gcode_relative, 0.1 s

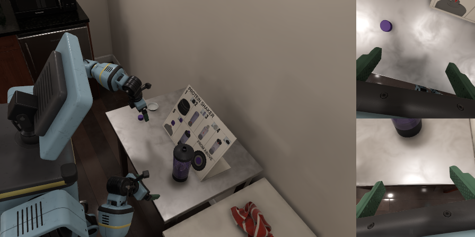R 358 -46 96, 64 20 -75, 31 -95 1, 110. L 442 347 170, 22 9 -97, 20 -98 -5, 110. Base. Camera 160 -641 1191, 32 62 -72, 92 -37 8

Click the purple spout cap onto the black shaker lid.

T2 G91 G1 X-1.4 Y20.6 Z-18.7 A-0.1 B-1.1 C1.6 S109.7
